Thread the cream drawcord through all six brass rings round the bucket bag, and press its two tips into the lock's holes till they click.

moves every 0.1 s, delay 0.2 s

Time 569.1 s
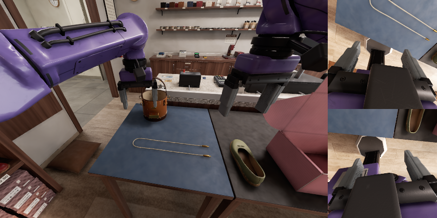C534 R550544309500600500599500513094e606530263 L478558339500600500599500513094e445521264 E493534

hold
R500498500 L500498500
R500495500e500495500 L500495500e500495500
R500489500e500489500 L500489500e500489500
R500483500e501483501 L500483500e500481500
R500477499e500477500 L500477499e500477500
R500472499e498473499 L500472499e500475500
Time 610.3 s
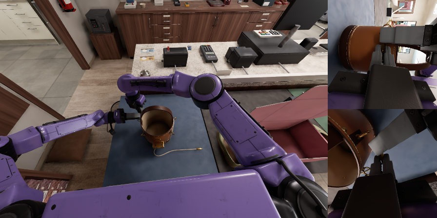C556 R466645342511599495407512536008e533568310 L465645334597517516520404483008e376586266 E494556

hold
hold
hold
L500500500500500500510
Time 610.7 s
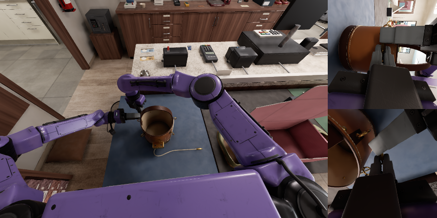C556 R466645341511599495407512536008e533568309 L465645333597517516520404483008e376586266 E494556

L500500500500500500507
hold
L490498498
L474495494
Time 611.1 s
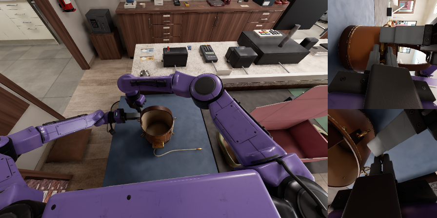C556 R466645342511599496407512536008e533568309 L465645333597518516520404483015e376586266 E494556

R500500497499497500500 L469494487498497498500
R500499492497494500500 L477496479496491495500
R500499488495491500500 L491498473495485492500
R502499487495489500500 L499500470494482491500
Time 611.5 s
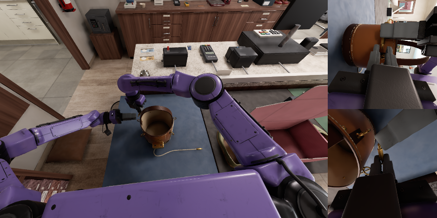C556 R465645341511599495407512535008e532568309 L458644332597517517520403484015e374585262 E494556

R503500489495489499500 L504500471494482491500
R503500491495489499500 L506501472494482491500
R502501491495491498500 L509501480496486493500
R500500489497495497500 L511502492
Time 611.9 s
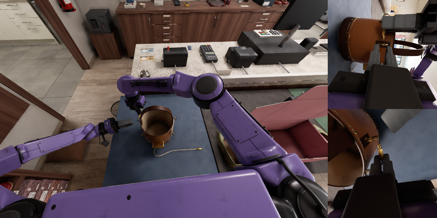C556 R466645338512599491404514523008e533568310 L456643322593510535512401494015e369585249 E494556

R499500486498498495500 L515501504499497499500
R498500486499499494500 L517501509
R498500487499500494500 L517501511
R496500488499500494500e487504494 L517501510
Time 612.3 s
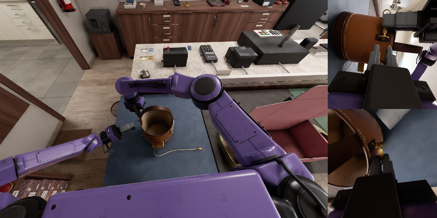C556 R466645334516598488403518515008e532568310 L460644318589505546507400499015e368587245 E494556

R497499491 L513500508
L508500504
hold
hold
